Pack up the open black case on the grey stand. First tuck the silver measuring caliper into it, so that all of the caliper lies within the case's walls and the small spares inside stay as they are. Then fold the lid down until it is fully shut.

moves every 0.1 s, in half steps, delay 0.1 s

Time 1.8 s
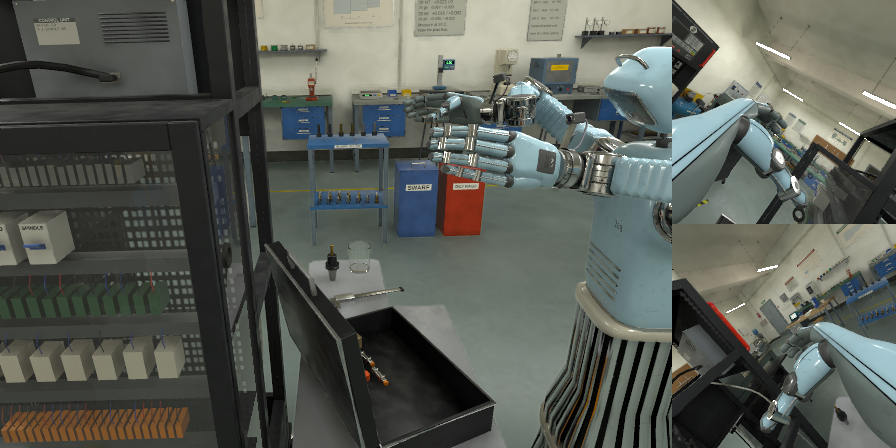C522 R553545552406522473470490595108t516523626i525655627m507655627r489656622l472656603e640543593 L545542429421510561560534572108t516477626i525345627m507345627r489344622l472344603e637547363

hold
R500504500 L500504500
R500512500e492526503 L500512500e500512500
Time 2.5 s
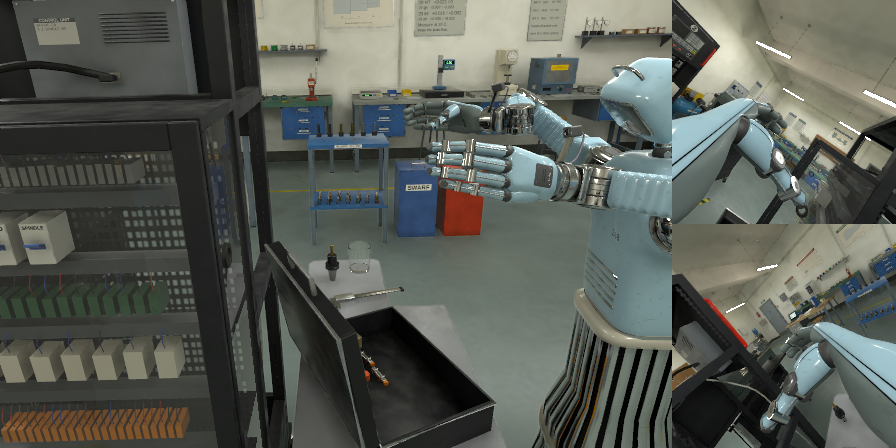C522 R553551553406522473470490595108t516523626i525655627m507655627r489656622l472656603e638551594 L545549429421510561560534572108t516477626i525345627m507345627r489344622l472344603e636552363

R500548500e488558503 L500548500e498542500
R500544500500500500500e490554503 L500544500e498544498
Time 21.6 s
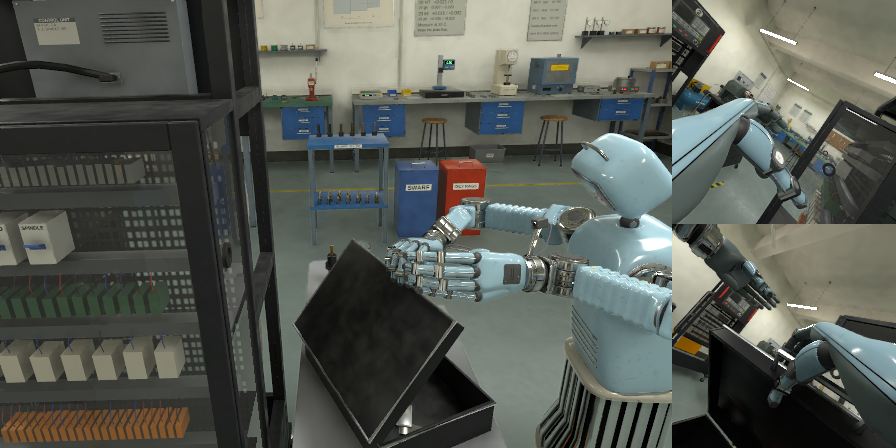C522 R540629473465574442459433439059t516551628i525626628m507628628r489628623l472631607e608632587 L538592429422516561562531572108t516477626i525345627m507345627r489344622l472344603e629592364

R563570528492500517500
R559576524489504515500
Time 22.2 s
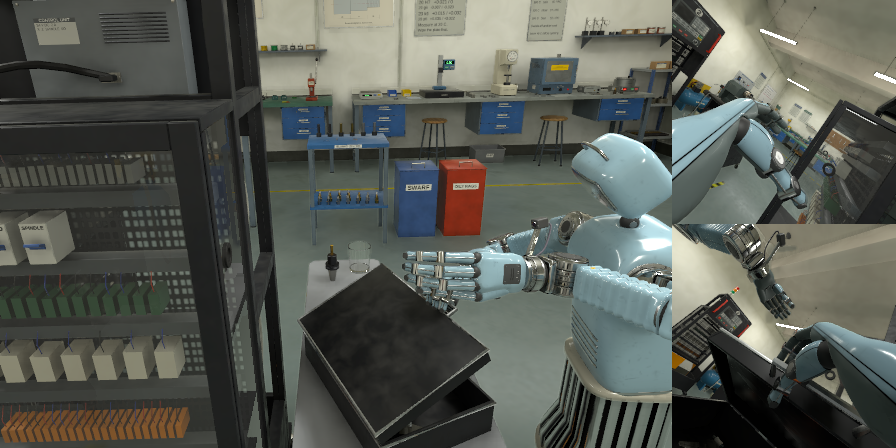C522 R560653481452560436469420448060t516551628i525626628m507627628r489628623l472631607e636665589 L538592429422516561562531572108t516477626i525345627m507345627r489344622l472344603e629592364

R521568512488510499500
R515558509490510497500
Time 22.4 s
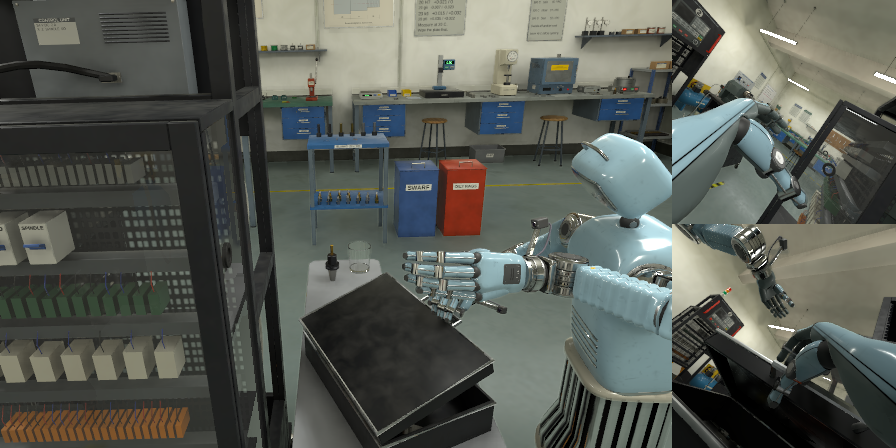C522 R563661483449556434468417454060t516551628i525626628m507627628r489628623l472631607e646673586 L538592429422516561562531572108t516477626i525345627m507345627r489344622l472344603e629592364

R513548505490510497500
R510540503492508497500
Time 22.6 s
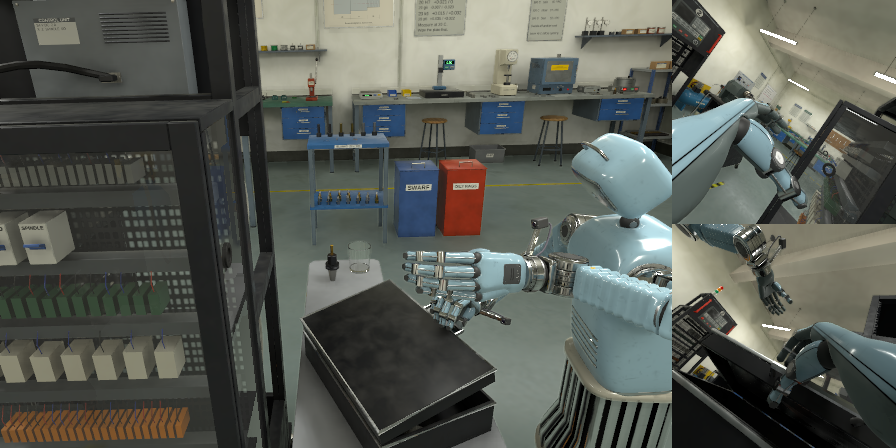C522 R565668484447553434466415459060t516551628i525626628m507627628r489628623l472631607e652678583 L538592429422516561562531572108t516477626i525345627m507345627r489344622l472344603e629592364

R506534503494506497500t501500500
R504530504494506497500
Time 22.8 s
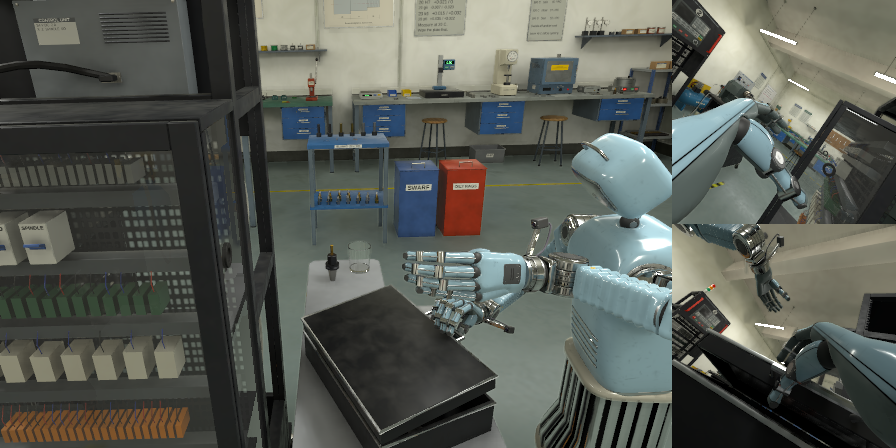C522 R566672484445551434464414464060t516551628i525626628m507628628r489628623l472631607e657681580 L538592429422516561562531572108t516477626i525345627m507345627r489344622l472344603e629592364

R504524502494504499500
R502516502
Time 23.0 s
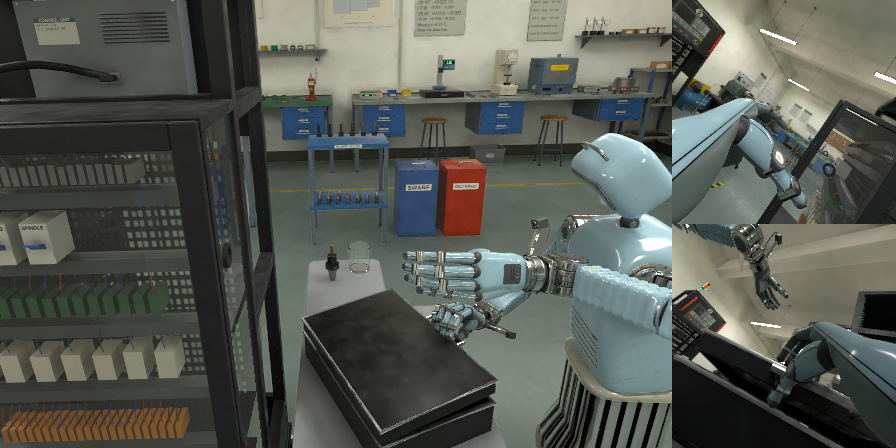C522 R566675485444550434463413467060t516550628i525626628m507627628r489628623l472631607e659683577 L538592429422516561562531572108t516477626i525345627m507345627r489344622l472344603e629592364

R502512502498502500500
R502510502498500502500
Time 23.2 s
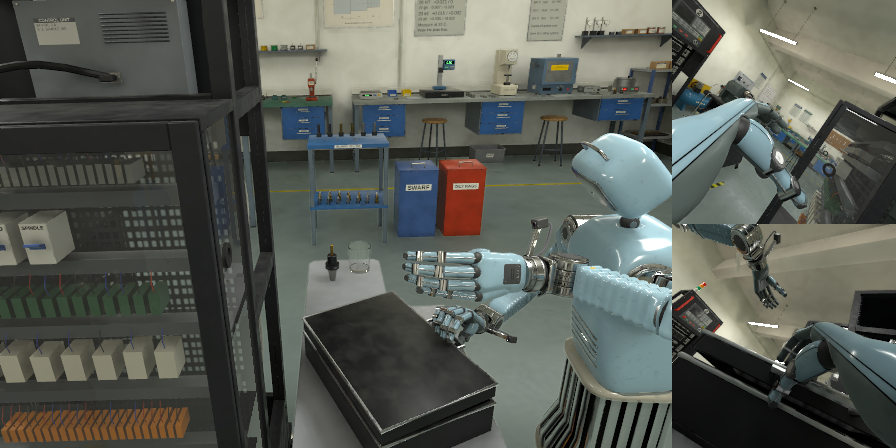C522 R566677485443548433463413468060t517550628i525626628m507627628r489628623l472631607e660684576 L538592429422516561562531572108t516477626i525345627m507345627r489344622l472344603e629592364

R502510500t500501500
R500508500500500502500
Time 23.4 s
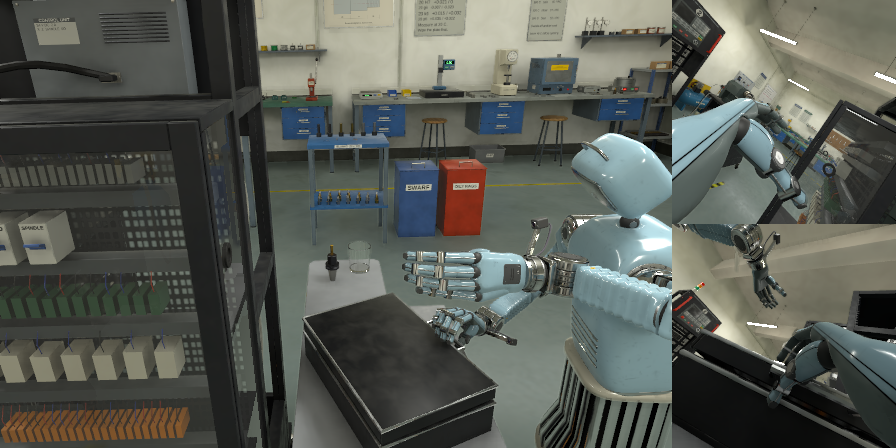C522 R567679485443547433463412469060t517550628i525626628m507627628r489628623l472631607e661684576 L538592429422516561562531572108t516477626i525345627m507345627r489344622l472344603e629592364

R502508500498500504500t499501500
R502508500498500504500
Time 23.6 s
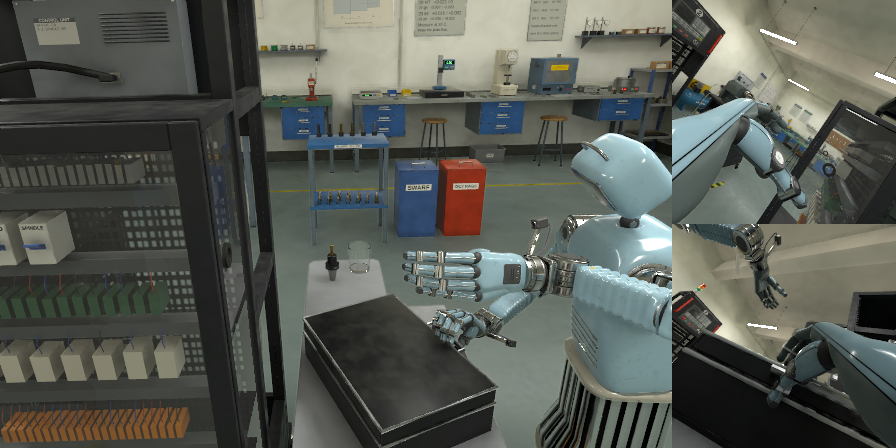C522 R567680485442547433464412469060t517550628i525626628m507627628r489628623l472631607e660684576 L538592429422516561562531572108t516477626i525345627m507345627r489344622l472344603e629592364

R500510502
R500510502498500502500
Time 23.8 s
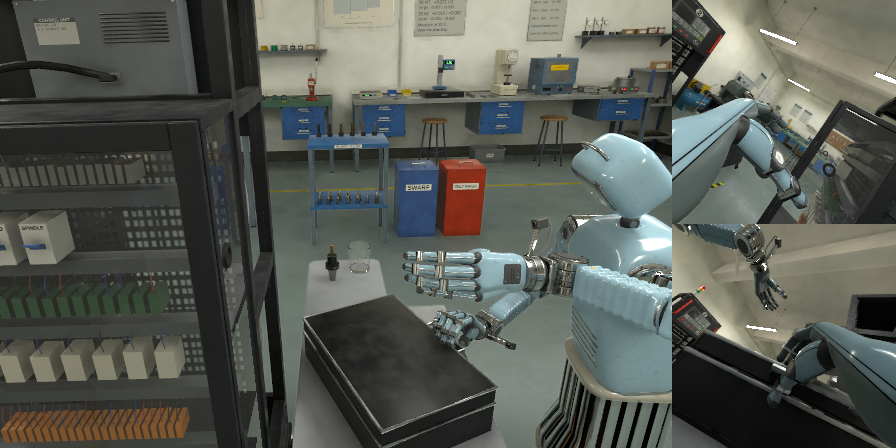C522 R567681485442545433466411470059t516551628i525626628m507627628r489628623l472631607e660685575 L538592429422516561562531572108t516477626i525345627m507345627r489344622l472344603e629592364

R502510500498500504500
R502510500
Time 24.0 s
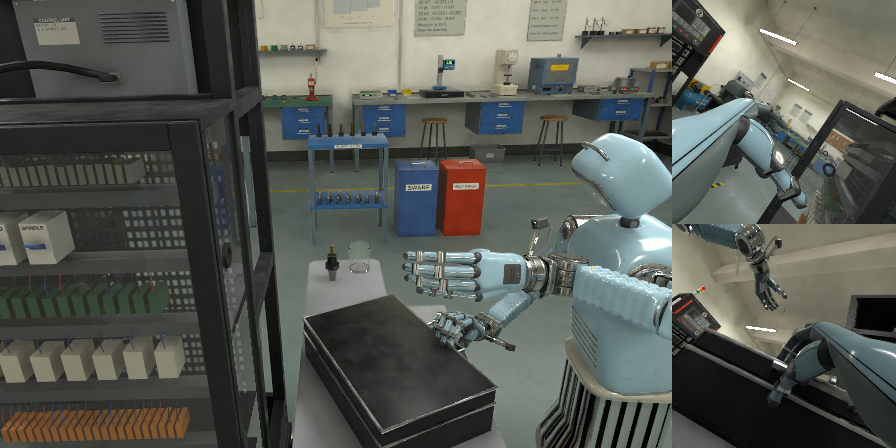C522 R567682485441544432466410471059t516551628i525626628m507627628r489628623l472631607e660685575 L538592429422516561562531572108t516477626i525345627m507345627r489344622l472344603e629592364

R502510500500500502500
hold
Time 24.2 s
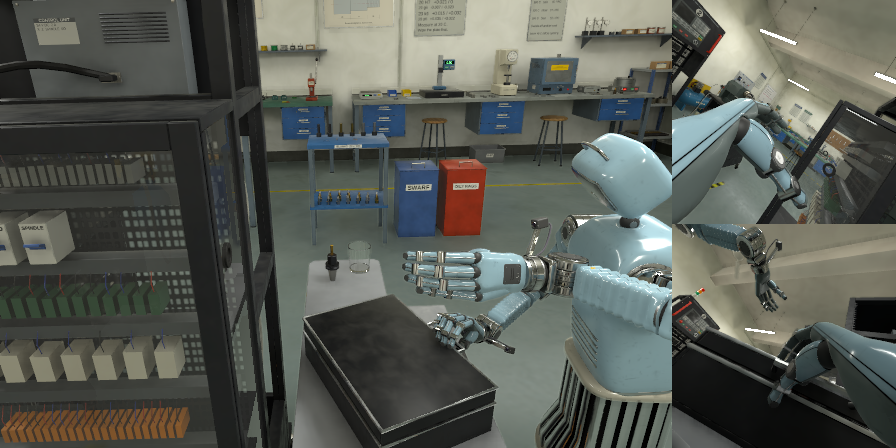C522 R567682485440543432468410471060t516551628i525627628m507628628r489628623l472631607e660685574 L538592429422516561562531572108t516477626i525345627m507345627r489344622l472344603e629592364

R500506500500500500500
Ri499498499m500497499
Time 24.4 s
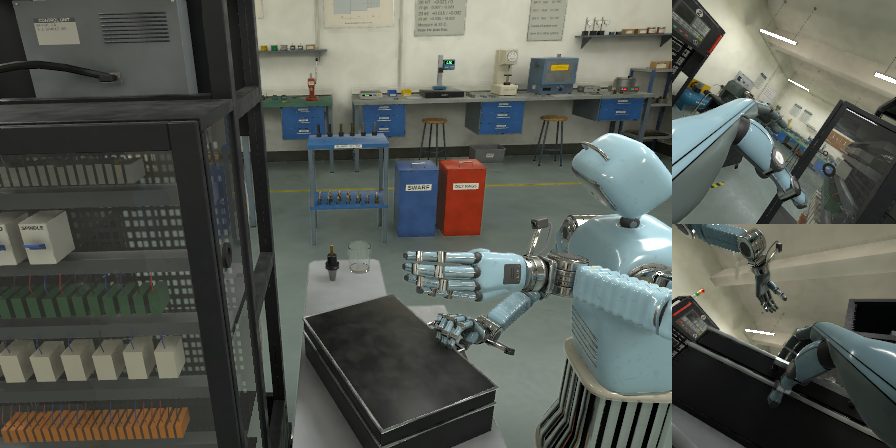C522 R567683485440542432469409471061t516551628i525628628m507629627r489628623l472631607e660686574 L538592429422516561562531572108t516477626i525345627m507345627r489344622l472344603e629592364

hold
R502504500t500493500i499505500m499504500r500507500l500506500
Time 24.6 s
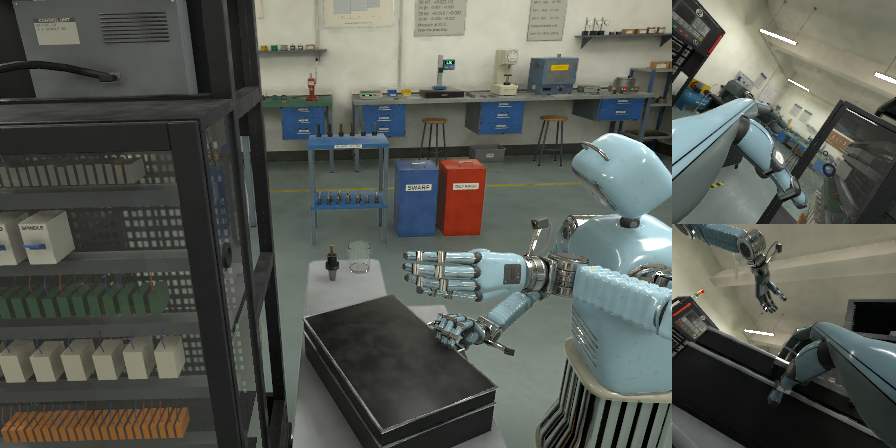C522 R567683485440542432469409472061t516551628i525629627m507629627r489628623l472631607e660686574 L538592429422516561562531572108t516477626i525345627m507345627r489344622l472344603e629592364

R511502507t500487499i500513500m499511500r500514500l500511500
R519500514i500514500m499513500r500514499
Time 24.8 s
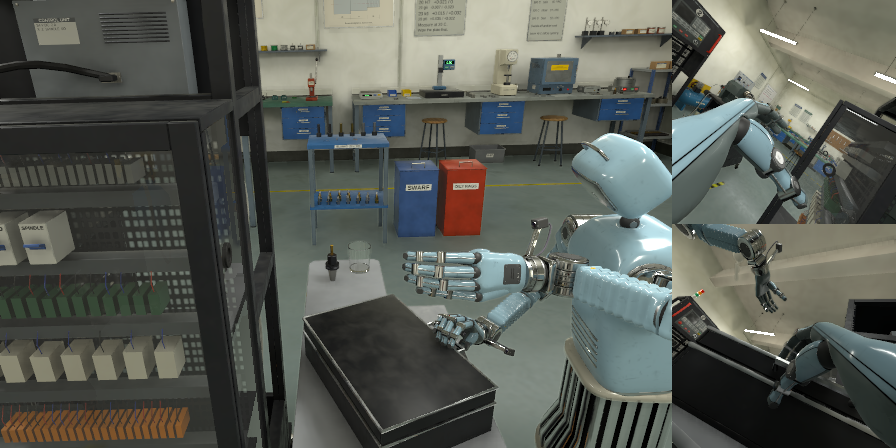C522 R567683485440542432469409472067t516548628i524631627m506632627r489632623l472634607e660686574 L538592429422516561562531572108t516477626i525345627m507345627r489344622l472344603e629592364

R528494521i500508500m500508500r500506499l500506500
R535492529i500501500m501502500
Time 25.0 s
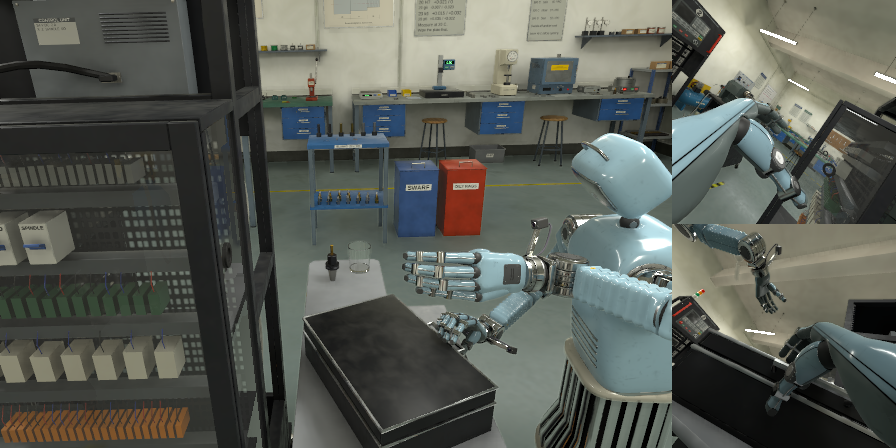C522 R570683487440542432469410471084t516540627i524641627m506641627r489642622l472642607e662685575 L538592429422516561562531572108t516477626i525345627m507345627r489344622l472344603e629592364

R533486547i500498500m501498500r500498500
R527478566
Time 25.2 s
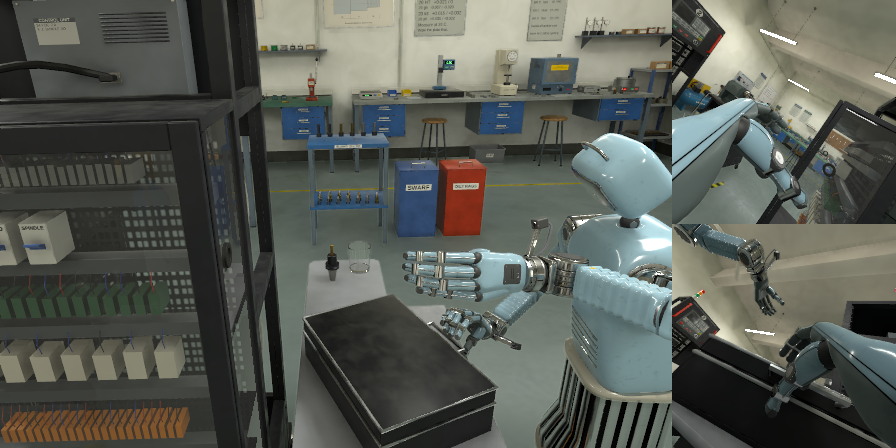C522 R574682491440543432468410471086t516539627i524642627m506641627r489641622l472643607e666682578 L538592429422516561562531572108t516477626i525345627m507345627r489344622l472344603e629592364

R523476572m500499500
R519476570
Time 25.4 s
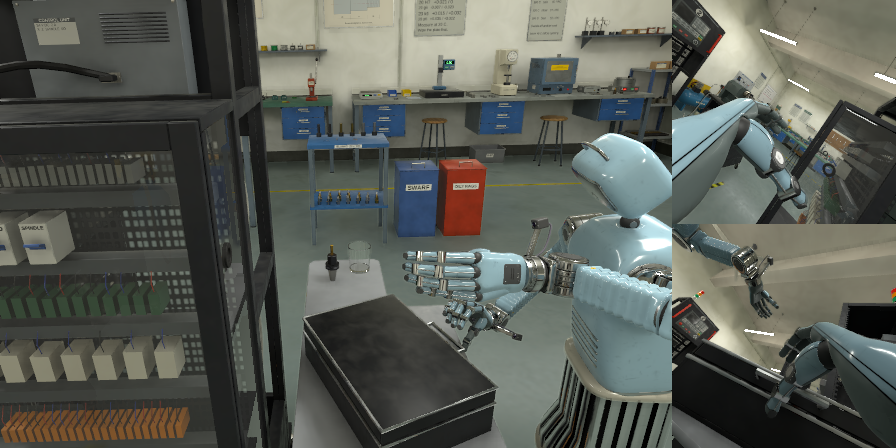C522 R577679499440543432468410471085t516539627i524640627m507640627r489641622l472643607e670677583 L538592429422516561562531572108t516477626i525345627m507345627r489344622l472344603e629592364

R513482553
R507490533
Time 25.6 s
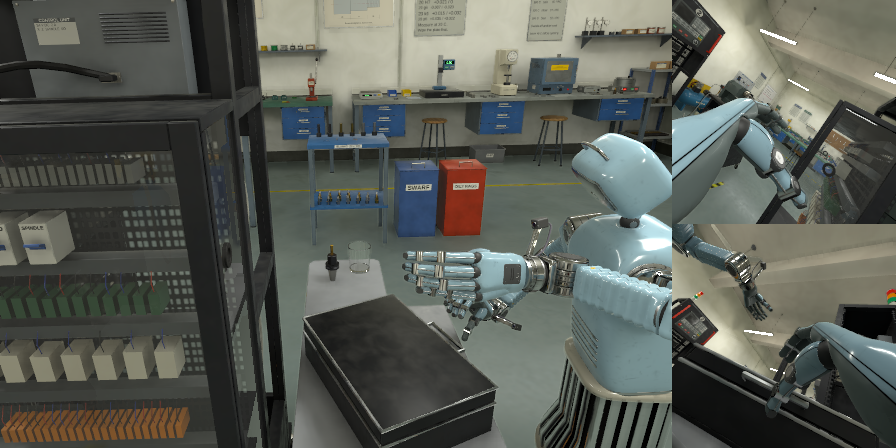C522 R579677506440543432468410471085t516539627i524640627m507640627r489641622l472643607e673671588 L538592429422516561562531572108t516477626i525345627m507345627r489344622l472344603e629592364

R502494516
hold
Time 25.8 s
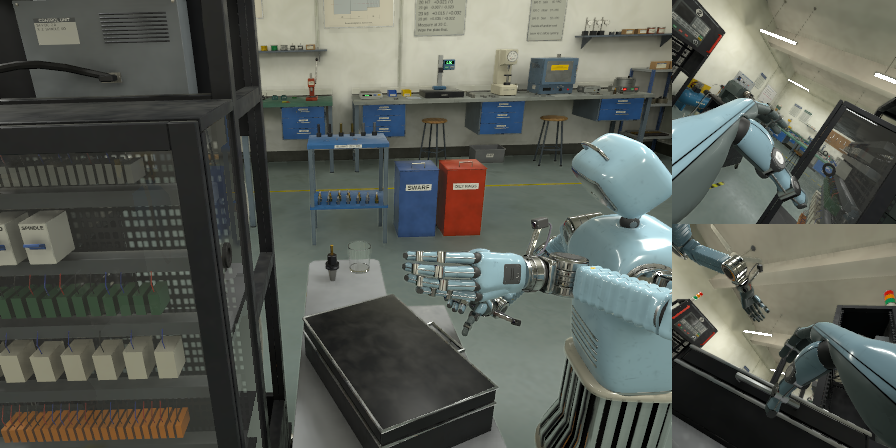C522 R580676509440543432468410471085t516539627i524640627m507640627r489641622l472643607e674668590 L538592429422516561562531572108t516477626i525345627m507345627r489344622l472344603e629592364

R500500500
hold
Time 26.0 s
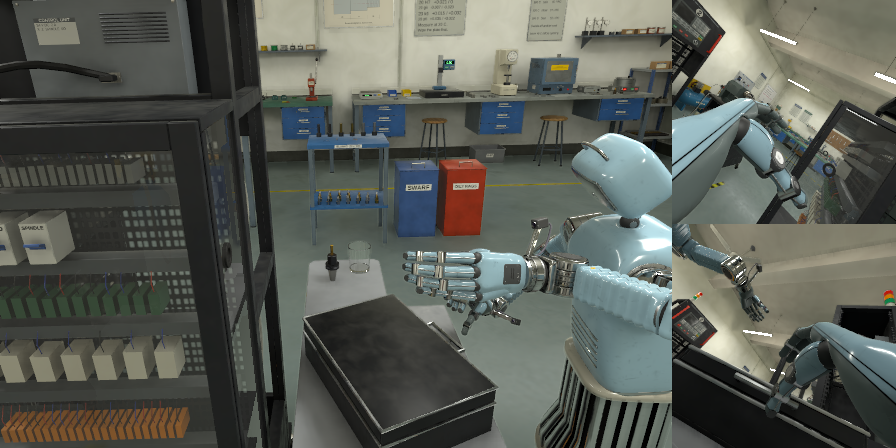C522 R579676509440542432468410471085t516539627i524640627m507640627r489641622l472643607e675667590 L538592429422516561562531572108t516477626i525345627m507345627r489344622l472344603e629592364

hold
hold
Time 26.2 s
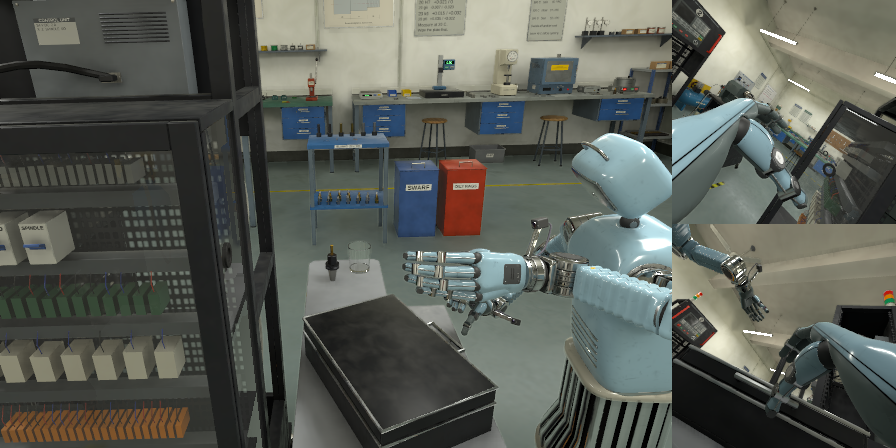C522 R579676509440542432469410471085t516539627i524640627m507640627r489641622l472643607e675667590 L538592429422516561562531572108t516477626i525345627m507345627r489344622l472344603e629592364

hold
hold
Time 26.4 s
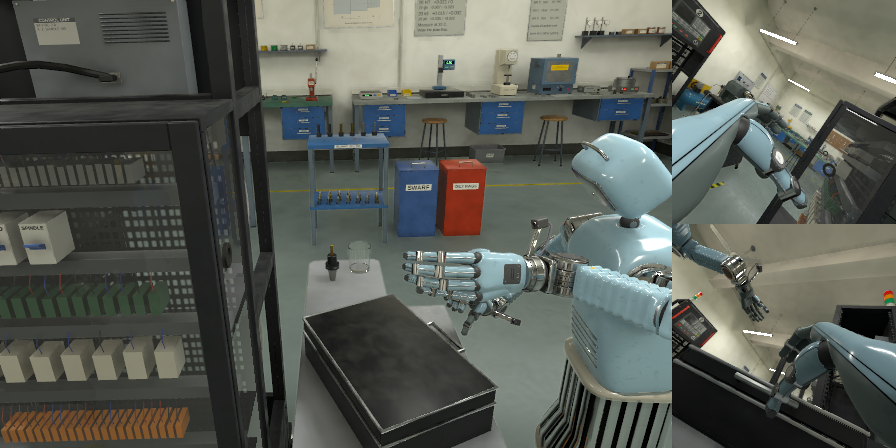C522 R579676509440542432469410471085t516539627i524640627m507640627r489641622l472643607e675667590 L538592429422516561562531572108t516477626i525345627m507345627r489344622l472344603e629592364

hold
hold
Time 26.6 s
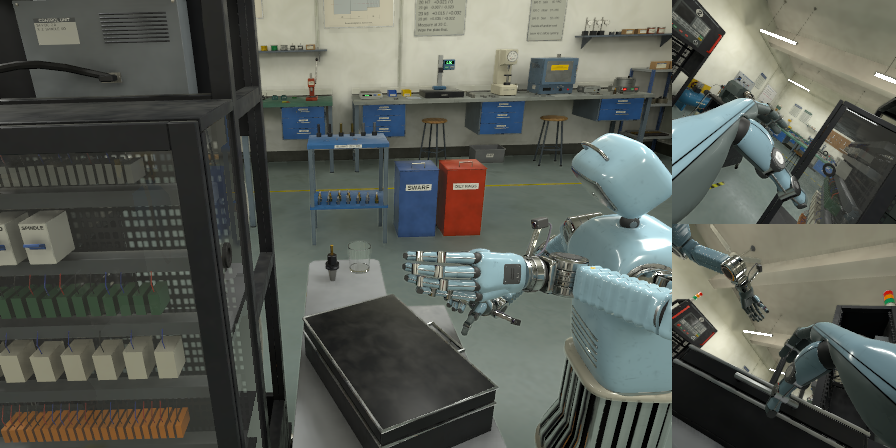C522 R579676509440542432469410471085t516539627i524640627m507640627r489641622l472643607e675667590 L538592429422516561562531572108t516477626i525345627m507345627r489344622l472344603e629592364

done
